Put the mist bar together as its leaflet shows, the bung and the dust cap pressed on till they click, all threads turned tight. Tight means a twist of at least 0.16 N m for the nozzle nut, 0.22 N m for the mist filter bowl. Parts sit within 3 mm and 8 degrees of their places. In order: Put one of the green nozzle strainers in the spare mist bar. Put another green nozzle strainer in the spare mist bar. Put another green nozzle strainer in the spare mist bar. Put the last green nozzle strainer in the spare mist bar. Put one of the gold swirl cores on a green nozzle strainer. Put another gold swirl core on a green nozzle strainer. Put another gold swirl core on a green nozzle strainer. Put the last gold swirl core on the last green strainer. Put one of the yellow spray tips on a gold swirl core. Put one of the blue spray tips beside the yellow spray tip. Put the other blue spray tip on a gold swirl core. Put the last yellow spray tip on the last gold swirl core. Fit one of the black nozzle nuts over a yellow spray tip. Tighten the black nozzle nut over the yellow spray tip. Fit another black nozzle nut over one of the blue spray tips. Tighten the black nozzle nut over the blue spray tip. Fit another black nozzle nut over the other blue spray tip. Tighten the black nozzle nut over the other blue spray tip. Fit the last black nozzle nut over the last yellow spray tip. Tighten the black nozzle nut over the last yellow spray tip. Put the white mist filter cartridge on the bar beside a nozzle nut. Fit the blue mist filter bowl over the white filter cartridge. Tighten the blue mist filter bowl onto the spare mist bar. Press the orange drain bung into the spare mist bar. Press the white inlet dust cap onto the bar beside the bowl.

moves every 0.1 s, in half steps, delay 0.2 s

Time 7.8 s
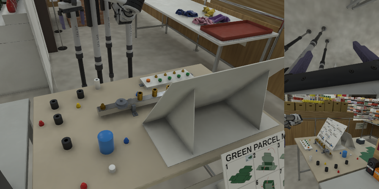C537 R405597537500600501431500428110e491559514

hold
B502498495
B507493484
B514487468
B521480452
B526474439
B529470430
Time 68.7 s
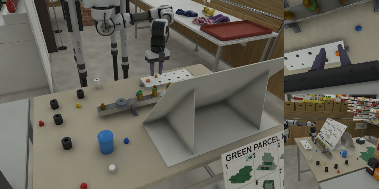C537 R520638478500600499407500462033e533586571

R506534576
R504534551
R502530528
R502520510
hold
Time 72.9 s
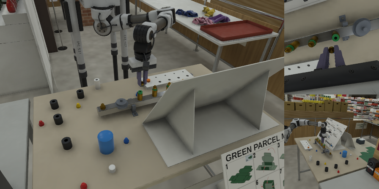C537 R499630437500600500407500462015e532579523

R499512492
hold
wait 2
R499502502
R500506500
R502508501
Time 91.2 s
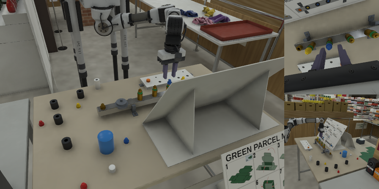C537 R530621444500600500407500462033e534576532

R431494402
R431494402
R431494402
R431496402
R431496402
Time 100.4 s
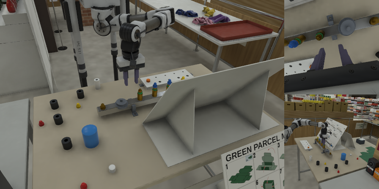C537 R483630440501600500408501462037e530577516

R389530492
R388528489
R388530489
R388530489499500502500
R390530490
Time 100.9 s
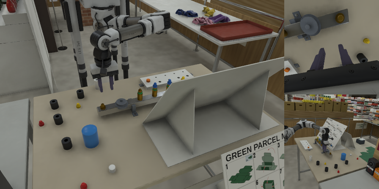C537 R455638437501600501408501462037e521578497

R394528491
R410532491
R431536494
R459534496
R480526499
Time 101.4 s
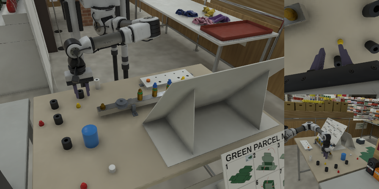C537 R430646435501600500408501462037e507581480

R496514499
hold
hold
hold
R500510500
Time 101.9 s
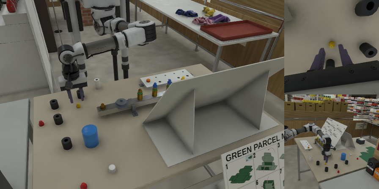C537 R426650435500600500408500462037e506583478

R500522500
R497536500500502500500
R497540500
R500534500
R503520500
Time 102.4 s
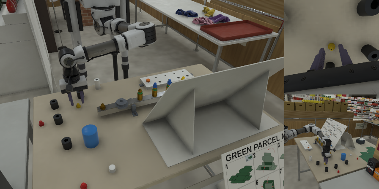C537 R426656435500600500407500462037e505586478

R502510501
hold
hold
R500500500500500500474
hold
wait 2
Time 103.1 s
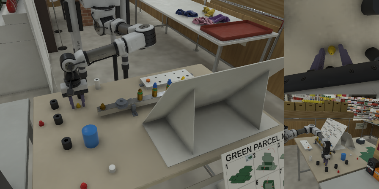C537 R426659435500600500407500462037e505587478

hold
hold
R500496500
R500484500
R504466498
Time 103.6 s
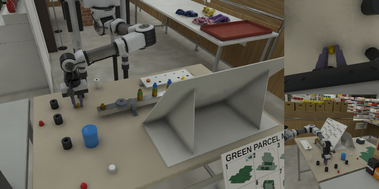C537 R426659435500600500407500462020e505587478

R524444500
R550428500
R578430501
R599442501
R611458503
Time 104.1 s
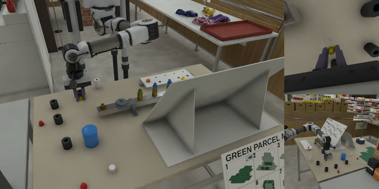C537 R435645435500600500407500463020e511580484

R614464503
R615468501
R615468501
R616468502
R616466502
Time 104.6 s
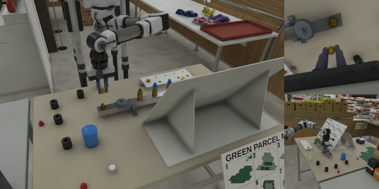C537 R466635435500600500407500463020e524577503

R615468501
R612470501
R601478502
R585490502
R555506500
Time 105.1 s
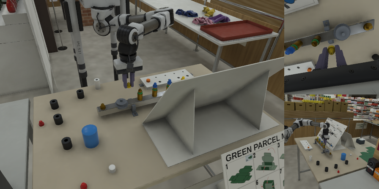C537 R491628435499600500407499463020e530576518

R527516499
R508514499
hold
hold
hold
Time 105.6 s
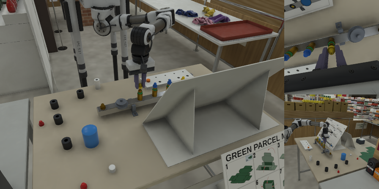C537 R499630435500600500407500463020e532578520

R500502500
R500506503
R500508503500498500500
R502510501
R500510500
R500510500
R500510500
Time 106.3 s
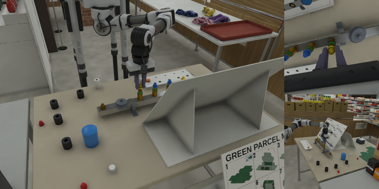C537 R499632436500600500408500462020e532579521

R500512500
hold
R500504500
hold
hold
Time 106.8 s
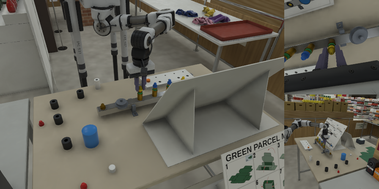C537 R499634436500600500408500462020e532580521

R500502500500500500514
hold
hold
hold
hold
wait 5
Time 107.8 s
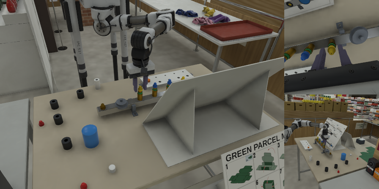C537 R499634436500600500408500462034e532580521

R500492500
R500478500
R491460492500488500500
R474446478500466500500
R451454456500438500517
R431482439500414500500
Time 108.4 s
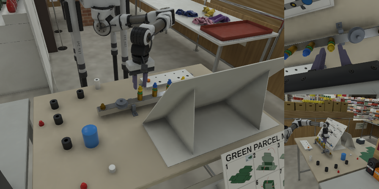C537 R497627434500600500412500453034e531576519

R418508427500400500500
R412516425500394500500
R410516423497394500500
R413516423497394500500
R413516423497394500500e428486418
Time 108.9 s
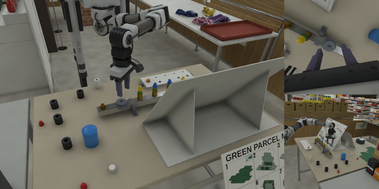C537 R477627417500600501475501403051e519570498

R413518423499392502500
R413518423498392499500
R413516423498394499500
R413516423497394500500
R413518423497394500500
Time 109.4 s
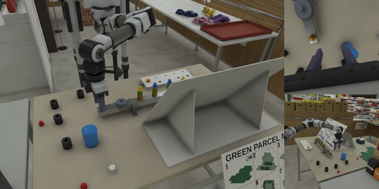C537 R455631398500600501563501422051e499569477

R415524424497394500500
R415532427498394499500
R430542437498402499500
R448552453498416499500
R471554472497438500500
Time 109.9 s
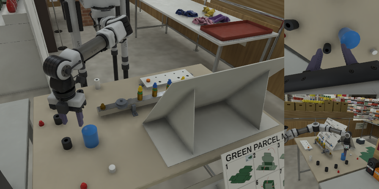C537 R434638380500600501600500501051e472576462

R488544487497466500500
R497524495497486500500
R498510499
hold
hold
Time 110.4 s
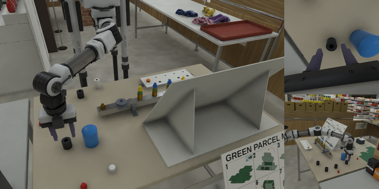C537 R430646376500600500595500530051e467581459

hold
R500514500
R500528500
R500546500
R500550500
R499544502
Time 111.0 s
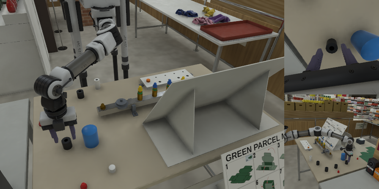C537 R430651376500600500595500530051e467583459

R500528500500500500474
R502512501
hold
R500500500
hold
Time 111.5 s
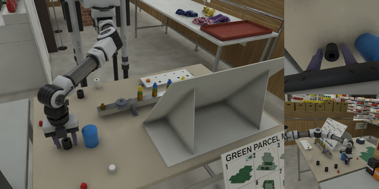C537 R430658376500600500595500530035e467587458

hold
R500498500
R500486500
R500468500500498500500
R500438500500482500500
R503414503500466500500
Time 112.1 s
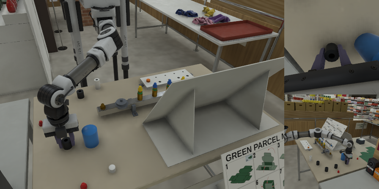C537 R430656376500600500595500530033e467585458

R515400510500454500500
R531404522500450500500
R557424538500448500500
R578446551500448500500
R591468560502448501500
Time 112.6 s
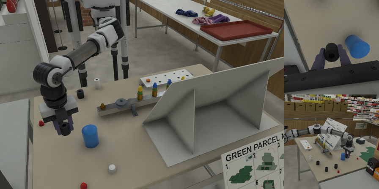C537 R436633380500600499578500563033e474572463

R593480564502448501500e599480556
R593488564503448500500e599502556
R594490565503448500500e598512560
R596488563502448501500e586500566
R594488565500448500500e581500572
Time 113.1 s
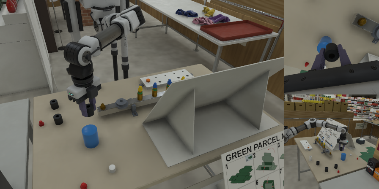C537 R459628395500600500542500591033e498567478

R594486562500448500500e574504571
R594488562500448500500
R596488563502448501500e560502575
R594488565502448501500e557510575
R594488565500448500500e550506577
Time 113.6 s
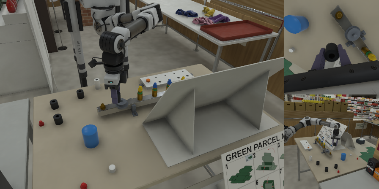C537 R483624411500600500497500600033e516566496

R593488564501448498500
R593488564501448498500
R594486562500450500500
R596488563500450500500
R596488563502448501500e525506572
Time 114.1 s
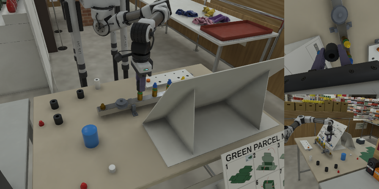C537 R504622426500600500458500591033e526565516

R593488564502448501500e527520567
R593488564500448500500e519512567
R596488563501448498500e511498564
R596488563501448498500
R593498564500448500500
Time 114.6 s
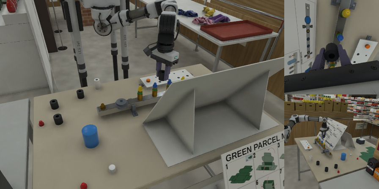C537 R528618441500600500422500563033e531566534

R588510560500450500500
R572526548500456500500
R548540533501466498500
R527542518501478498500
R510530506
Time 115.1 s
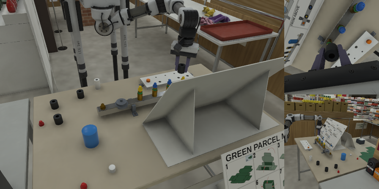C537 R549621456499600500403499526033e532567545

R502514501
hold
hold
R500500500
R498504499
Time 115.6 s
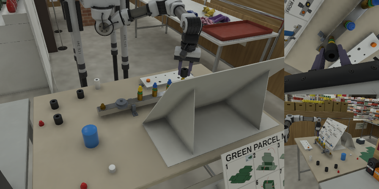C537 R551626457500600500402500519033e533568546

R500510497
R500512497
R500512500
R500512500
R500514500
R500514500
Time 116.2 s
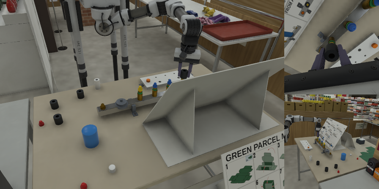C537 R551628457500600500402500519033e533569546

R499512502
R500512500
R500512500
R500512500
R500510500
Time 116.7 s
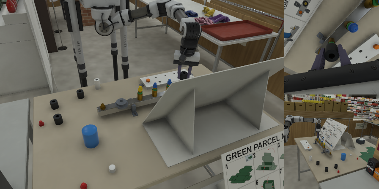C537 R551632457500600500402500519033e533571546

R500512500
R500512500
R500512500
R500512500
R500512500
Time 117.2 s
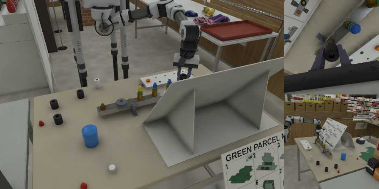C537 R551635457500600500402500519033e534572546

R500512500
hold
hold
R500504500500544500500
R500504500500590500500
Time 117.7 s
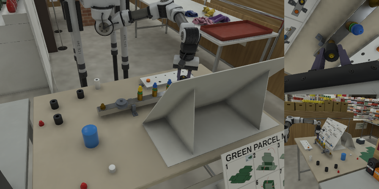C537 R551637457500600500402500519033e534573546

R500504500500616500500e506528505
R500504500500620500500
R500504500500620500500
R500504500500620500500
R500504500502620501500
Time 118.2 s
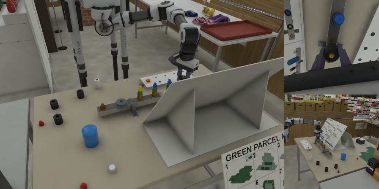C537 R551637457500600500445500583033e535578547

R500504500502620501500
R500504500502620501500
R500504500502620501500
R500504500503620500500
R500504500503620500500
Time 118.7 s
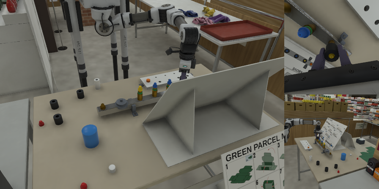C537 R551637457500600499543501590033e536581547

R501504498503620500500
R500504497503620500500
R500504497501620498500e503520500
R500504497500622500500
R500504497500622500500
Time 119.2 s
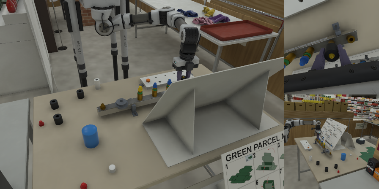C537 R551637457500600500599500511033e536585547

R500504497500620500500
R500504497501620498500
R500504497501620498500
R498504499503620500500
R498504499503620500500
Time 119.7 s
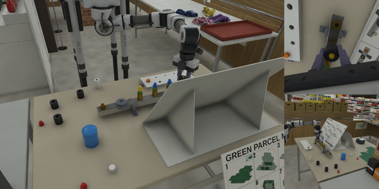C537 R551637457500600500552500414033e537587547

R498504499503620500500
R498504499503620500500
R498504499501620498500
R498504499501622498500e501512496
R498504499501622498500
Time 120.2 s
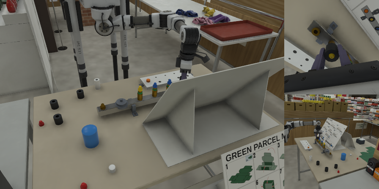C537 R551637457500600499454499411033e537589547

R498504499501612498510
R498504499501572498500
R498504499501524498500
R500502500501462498500
R502500501500414500500
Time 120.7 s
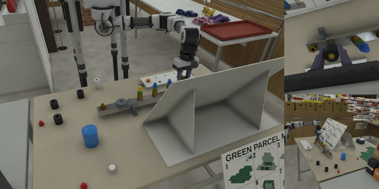C537 R551638457499600500406499465043e537591546

R500498500500388500500
R500500500500382500500
R500500500498382499500
R500500500498382499500e500500503
R500498500500380500500
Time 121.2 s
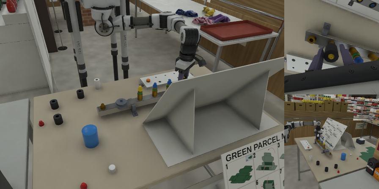C537 R551638457500600500468500405043e537589546

R500500500500380500500
R500500500498382499500
R500500500498382499500
R499500502500382500500
R500500500500380500500
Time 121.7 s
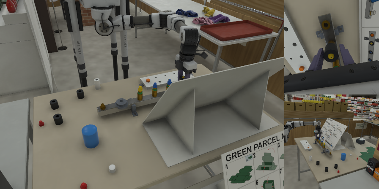C537 R551638457500600500557500418043e537587546

R500500500498382499500
R500500500498382499500
R500500500497382500500
R500500500497380500500
R500500500500380500500
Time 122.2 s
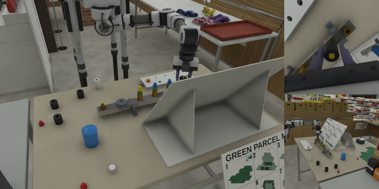C537 R551638457500600500599500516043e536585547

R500500500500382500500
R500500500500382500500
R502500501498382499500e499494502
R500500500498380499500
R500500500498382499500
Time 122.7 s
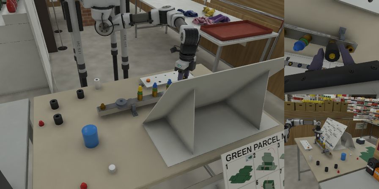C537 R551638457500600500546500589043e536582547

R500500500500382500500
R500500500500382500500
R500500500500380500500
R500500500500380500500
R500500500498382499500
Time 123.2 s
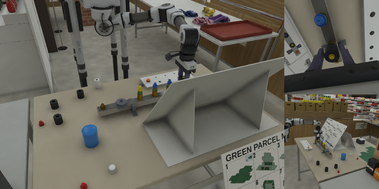C537 R551638457500600500448500585043e535578546

R500500500498390499500
R500500500500428500500
R500500500500468500500
R500500500
R500500500500500500481
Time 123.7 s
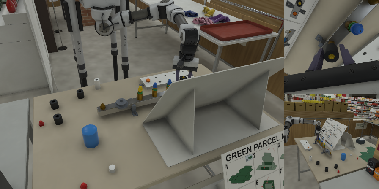C537 R551638457500600500402500518043e534574546

hold
hold
hold
hold
hold
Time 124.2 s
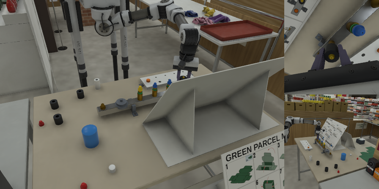C537 R551638457500600500402500518033e534574546

R500500500500546500500
R500500500500592500500
R500500500500618500500e507528504
R500500500502618501500
R500500500502618501500
R500500500502620501500
